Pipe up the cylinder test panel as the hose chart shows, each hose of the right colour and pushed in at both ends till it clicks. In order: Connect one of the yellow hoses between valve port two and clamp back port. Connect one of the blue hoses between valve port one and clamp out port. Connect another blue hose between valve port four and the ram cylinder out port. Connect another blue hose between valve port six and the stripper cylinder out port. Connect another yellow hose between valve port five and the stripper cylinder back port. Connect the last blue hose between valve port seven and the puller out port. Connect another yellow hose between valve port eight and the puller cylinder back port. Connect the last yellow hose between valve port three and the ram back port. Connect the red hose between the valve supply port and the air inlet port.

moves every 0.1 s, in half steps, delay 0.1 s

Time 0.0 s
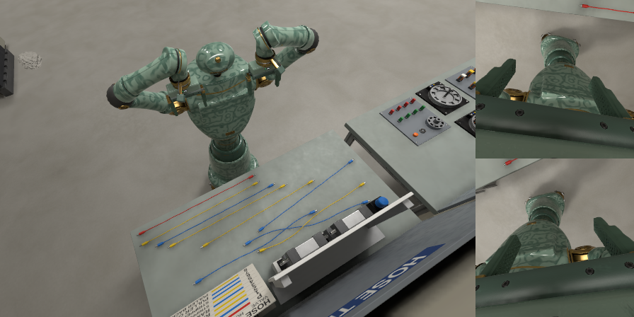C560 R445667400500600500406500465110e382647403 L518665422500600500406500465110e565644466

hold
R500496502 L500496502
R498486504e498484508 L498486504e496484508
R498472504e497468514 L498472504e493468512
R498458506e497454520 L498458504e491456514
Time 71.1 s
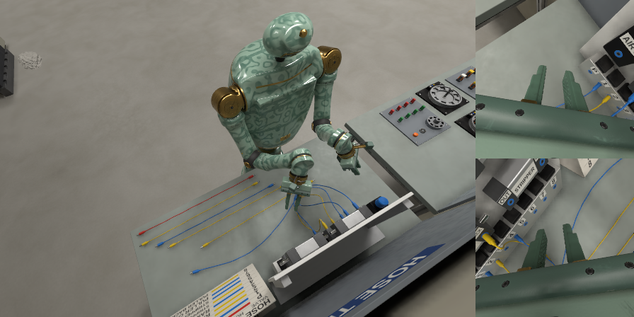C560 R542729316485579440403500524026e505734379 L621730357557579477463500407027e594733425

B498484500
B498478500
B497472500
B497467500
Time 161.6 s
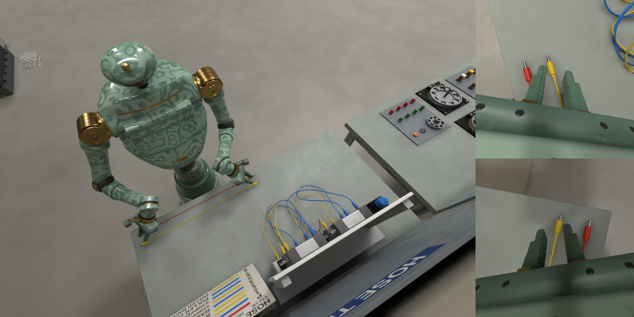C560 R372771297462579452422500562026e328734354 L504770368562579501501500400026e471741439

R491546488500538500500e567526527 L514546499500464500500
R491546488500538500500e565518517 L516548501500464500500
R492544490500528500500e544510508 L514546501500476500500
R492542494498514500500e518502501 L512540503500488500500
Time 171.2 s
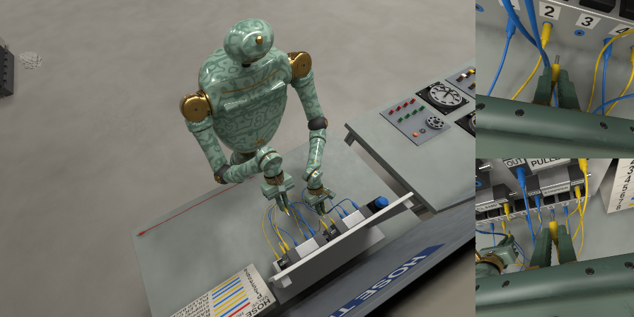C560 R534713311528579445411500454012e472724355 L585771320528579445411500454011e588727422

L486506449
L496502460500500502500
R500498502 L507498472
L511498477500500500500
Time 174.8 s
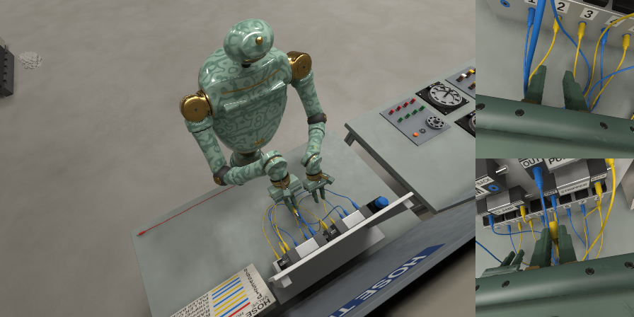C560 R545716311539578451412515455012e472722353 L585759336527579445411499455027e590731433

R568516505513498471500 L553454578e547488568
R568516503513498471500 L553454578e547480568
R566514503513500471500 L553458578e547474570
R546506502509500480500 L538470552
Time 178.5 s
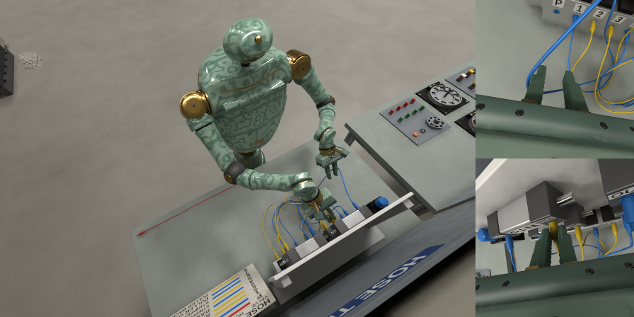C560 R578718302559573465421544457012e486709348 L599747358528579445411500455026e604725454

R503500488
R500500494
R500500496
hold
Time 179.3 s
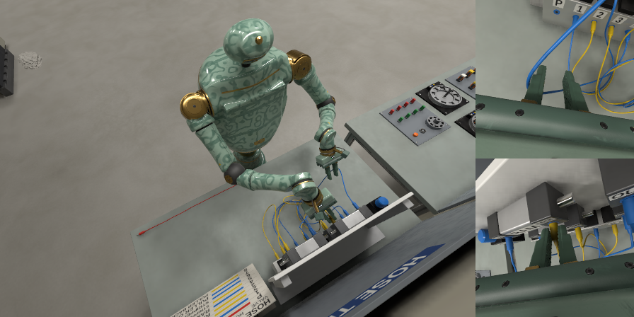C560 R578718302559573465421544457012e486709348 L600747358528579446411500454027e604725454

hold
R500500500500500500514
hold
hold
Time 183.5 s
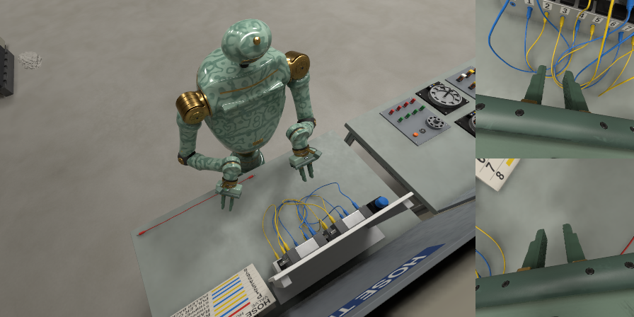C560 R472753324483579441404499527026e422738388 L565733350528579446411500455027e576734430

B491475500
B490471500
B489467500
B488464500
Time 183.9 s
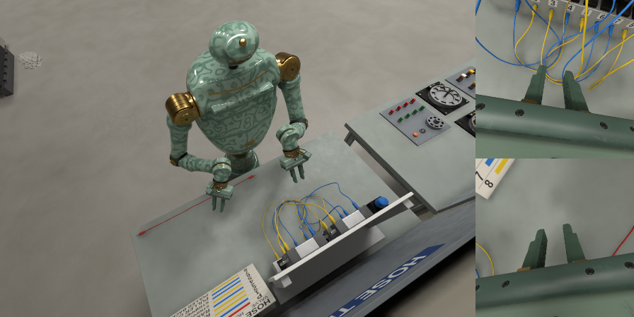C560 R461753323483579441404500527026e411738387 L554732348528579446411500455027e565734428

B487461500
B486459500
B485457500
B484455500
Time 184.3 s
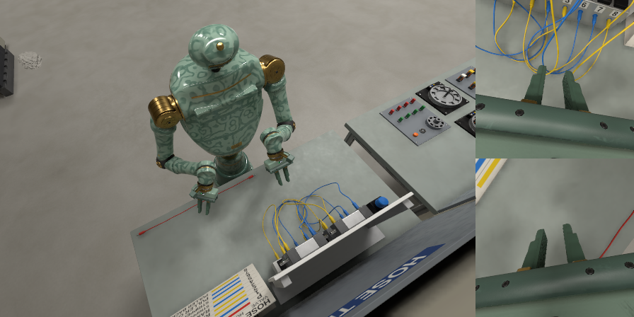C560 R444753320483579441404500527026e394738384 L537732346528579446411500455027e548734426

B484454500
B484454500
B484454500
B485455500
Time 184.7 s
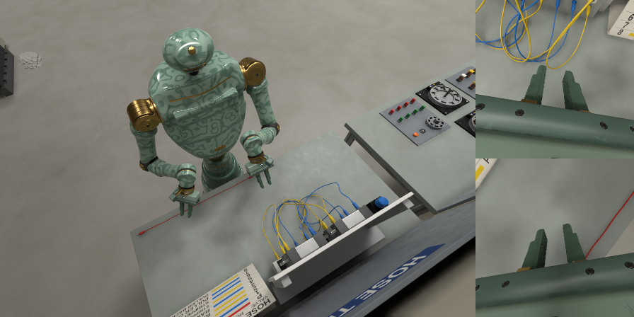C560 R423753318483579441404500527026e374738382 L517732343528579446411500455027e528734423

B485456500
B485457500
B486459500
B487462500
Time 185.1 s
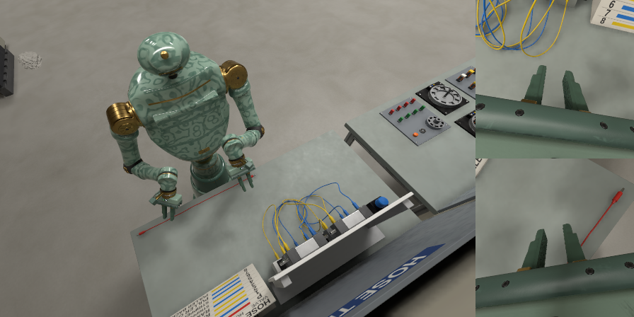C560 R403753315483579441404500527026e354738379 L497732340528579446411500454027e508734420

B488464500
B489467500
B490471500
B491475500
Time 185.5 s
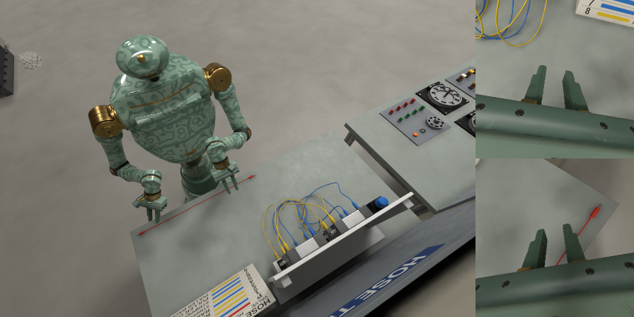C560 R387753312483579441404500527026e338738376 L481732338528579446411500454027e492734418

L502500502498500500500 B492479500
B494483500
B496488500
B498493500
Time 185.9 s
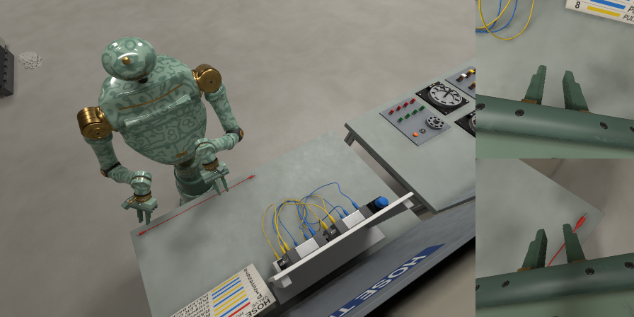C560 R377753311483579441404500527026e328738375 L471732337528579445411500454027e482734417

L502500500
hold
hold
hold
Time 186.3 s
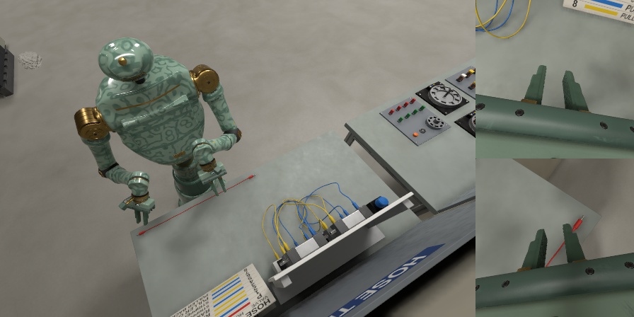C560 R376753311483579441404500527026e326738374 L469732336528579445411500454027e480734416

R498500500 L500502504500498500500
R494508500500506500500 L515518519500484500500
R490516500500512500500 L530534539500472500500
R488518501500516500500 L534542549500464500500
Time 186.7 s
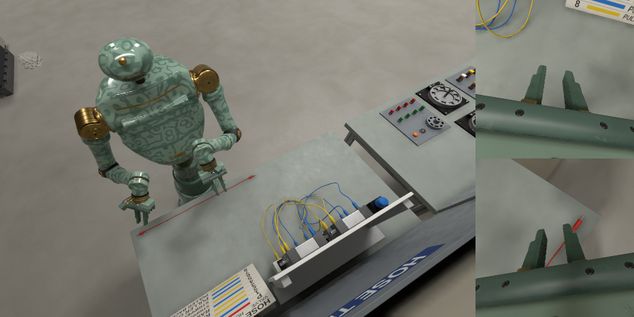C560 R375754311482579441404500529026e326738375 L470734338530579446413500450027e480735418

R488518499500516500500 L534542551500462500500
R488518499500516500500 L534542551500464500500e494510548
R488518499500516500500 L534542551500464500500e496508546
R488518499498516500500 L534544551502464498500e490508544
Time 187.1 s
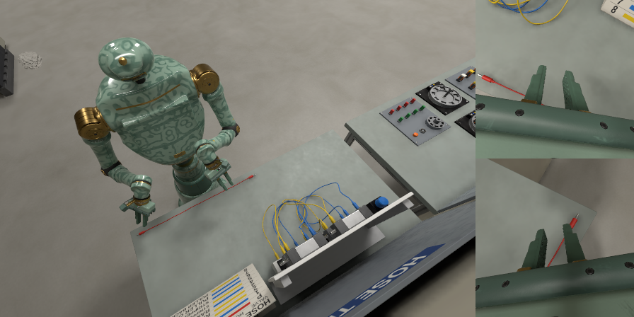C560 R373758310475579444408500540026e328739377 L478743348543579456429499429027e478738429

R488520501498516500500 L534544551502462498500e486508543
R488520501500514500500 L532542551500464500500
R488518501500514500500 L532542551500464500500
R488518499500516500500 L534542551500464500500
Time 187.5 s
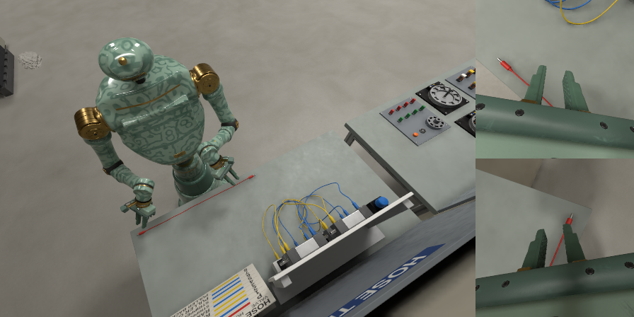C560 R370763310469579447413500550026e330739379 L485753359553579469451499413027e476739438

R486518499500516500500 L532544551502462500500
R488518499500516498500 L532544551502462500500e485502529
R488520501500514500500 L530542551500464498500
R488518501500516500500 L530542551500464498500
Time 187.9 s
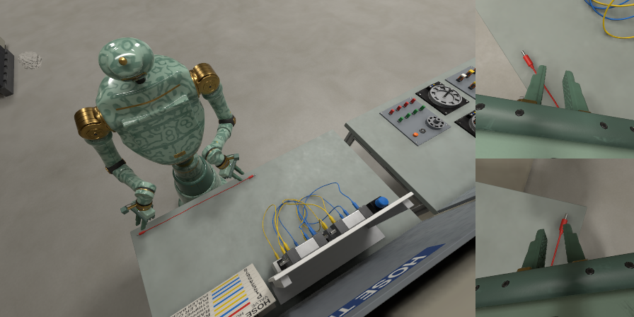C560 R367767310463579451420500560026e332740380 L492762370559579485476500403027e472740446

R488516501500514500500e506502500 L528540549500466500500
R492510500500508500500 L517524531500478500500
R498504500
hold
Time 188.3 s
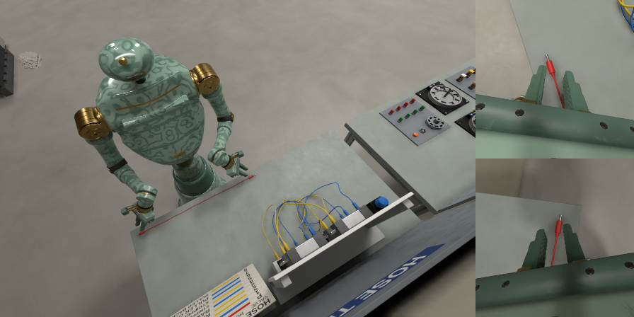C560 R365770310459579454426500567026e333740380 L498770379562579499499499400027e470740451

L500500500
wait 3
R500500500
hold
hold
R496520494500516500500 L506520500500484500500
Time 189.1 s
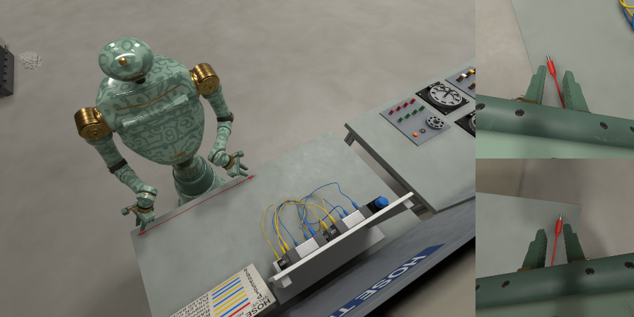C560 R365770310459579454426500567026e333740380 L498770379562579499499500400027e470740451

R490542490500530500500 L514540499500468500500
R487550487500534500500 L518548497500462500500e478506461
R487548489498530498500 L518546499500464500500e486504463
R490544490498520498500 L516544503500476500500
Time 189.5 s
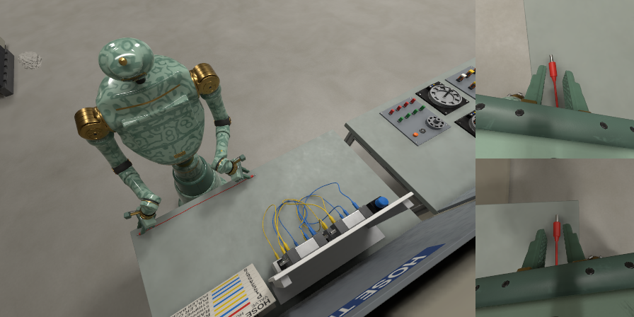C560 R363779308450579463440499580026e339741380 L501778379560579513521500402027e466741445

R492538494500510500500 L512538503500488500500
R496522498 L508524504
hold
hold
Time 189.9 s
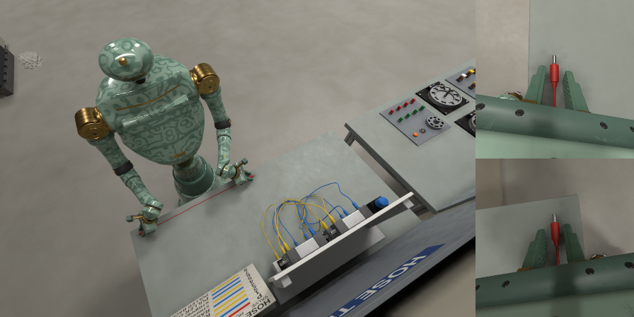C560 R362785307448579467446500584026e341741378 L503785379559579518529500404027e466741442

R500498500500500500474 L500500500500500500474
hold
hold
hold
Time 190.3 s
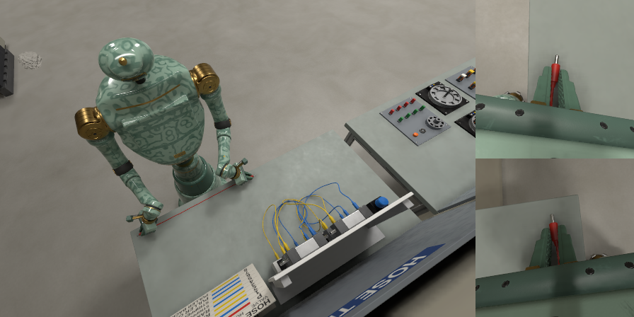C560 R362785307448579467446500584012e341741378 L503785379559579518529500404012e466741442

hold
hold
R502456502e504500504 L500458500
R508416504500496500500 L498420496500502500500
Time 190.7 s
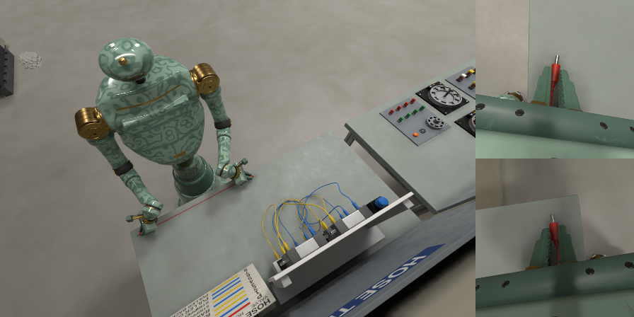C560 R362785307448579467446500584012e341741377 L503784379559579518529500404012e466741442

R524414507500486500500 L498418492500512500500
R542436508500476502500 L497438486500522500500e506500500
R559452511500468502500 L497452480500528498500e522498505
R567460513500466500500 L497458476500532498500e528498505
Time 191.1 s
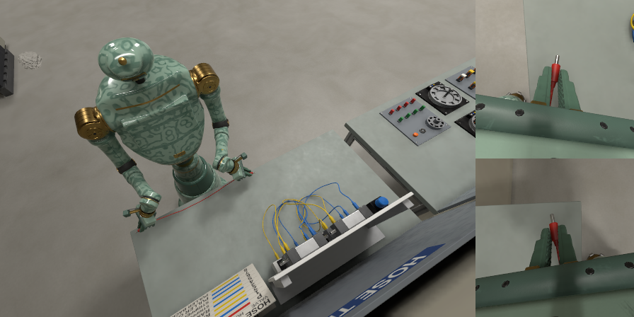C560 R369768308453579461436500577012e345742380 L502769377560579511518500402012e463742441

R569462515500464500500 L493462474500534500500e530496505
R569464515500464500500 L493462474500536500500
R569464515500464500500 L495462476500534500500
R571464515500464500500e511498485 L493464474500534500500
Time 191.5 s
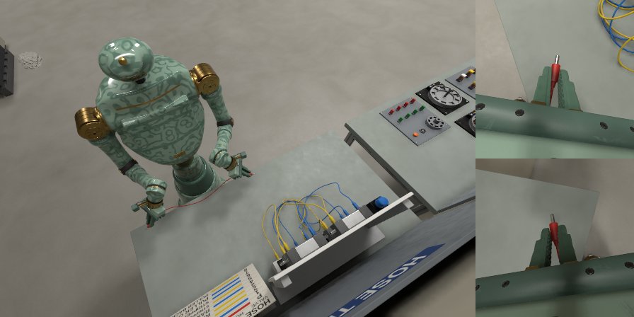C560 R383760311465579449418500557012e348742379 L501760371562579495493500400012e470741442

R571464515500464500500e513498481 L493464474500534500500
R569464515500464500500e517498483 L493464474500534500500
R571464517500462500500e521498483 L491464474500534500500
R569464517500462500500e523498483 L491462474500534500500
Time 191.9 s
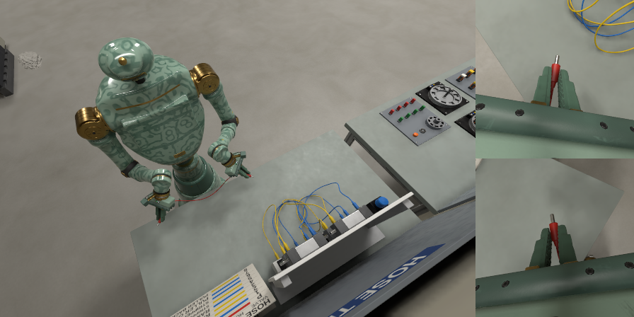C560 R398752314480579442406500533012e351741376 L499753366559578480468500405012e477739442

R569464517500464500500e527496481 L491462476500536500500
R571464517500464500500 L491462476500536502500
R571464519500464498500 L491464474500534502500
R571464519500464498500 L491464474500534500500e537484486
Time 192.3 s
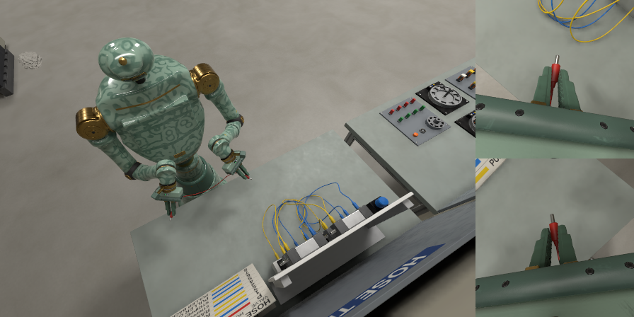C560 R414745318496578438400499506012e357741372 L497745361551579466445500417012e484737441

R571462519502464500500 L489462476500534500500e542482488
R571464519502462500500 L489464476500534500500e537482486
R571464519500462500500 L491464476500534500500
R569464519500464500500e535486472 L489464476500534500500
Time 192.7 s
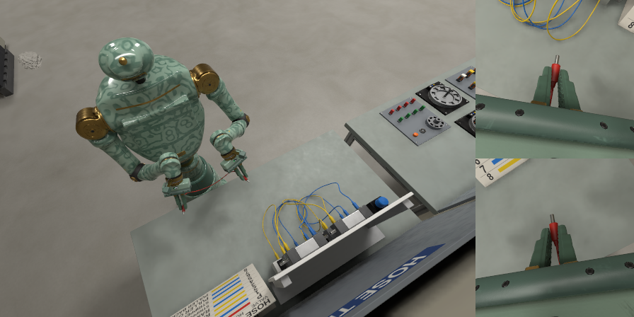C560 R429737322513579440402500479012e365739369 L495737355541579454425500433012e492734438

R569462519500464500500 L489462476500536500500
R563466519500466500500 L489464478500532500500
R541478512500478498500 L493478486500520502500
R514492503 L498492496
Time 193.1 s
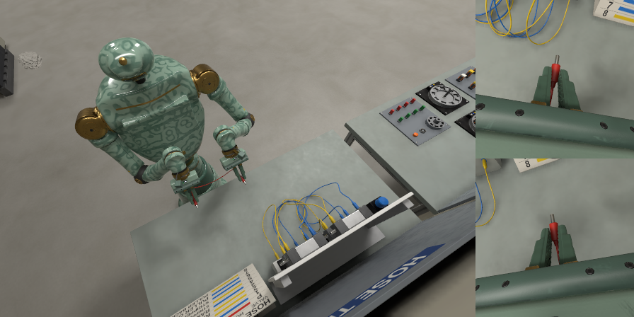C560 R443730326527579445411499455012e374735364 L493730350529579446412501453012e498730435

hold
hold
hold
hold
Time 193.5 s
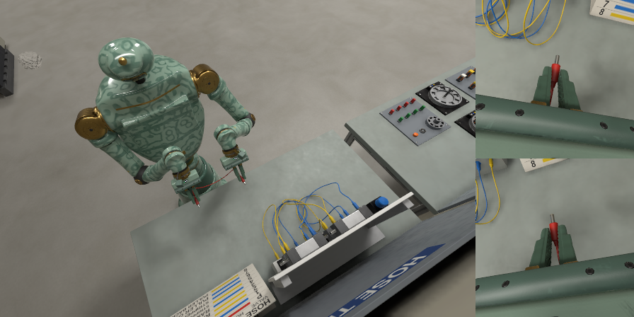C560 R443729326529579445411500454012e374735363 L493729350528579446411500454012e499729434

hold
B501504500
B502510500
B504516500
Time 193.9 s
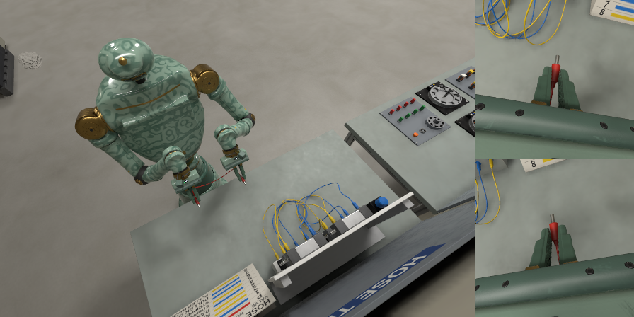C560 R444729326529579445411500454012e375735363 L494729350528579446411500454012e500729434

L504500502 B506521500
B507526500
B508532500
B509537500
